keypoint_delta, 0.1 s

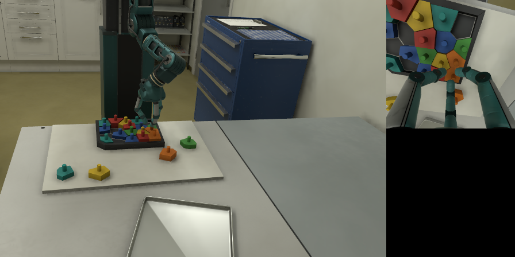R -100 597 1181, 0 100 0, 100 0 -6, 21, tips 0 -19 152, 17 10 153, -16 9 153. Base. Camera 691, 5 46 89, 99 -10 0

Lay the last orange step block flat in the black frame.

R533500452496499491505499507t500500500i500500500m500500500
